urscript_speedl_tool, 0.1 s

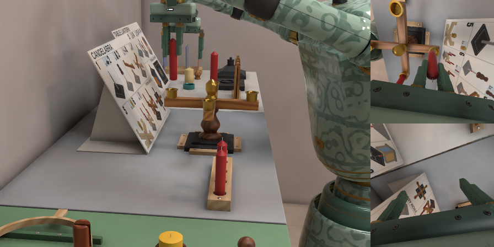R -6 231 1546, 0 100 0, 98 0 -20, 110. L -29 172 1223, 1 100 0, -97 1 25, 20. Base. Camera 432, 0 29 96, 100 -1 0

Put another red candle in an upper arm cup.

speedl(in_tool([0.000, 0.000, 0.000, 0.00, 0.00, 0.00]), a=5) # right
rq_move(1) # right
speedl(in_tool([-0.008, 0.002, 0.016, 0.00, 0.00, 0.00]), a=5) # left
rq_move(255) # left
set_base([0.000, 0.000, 0.00])
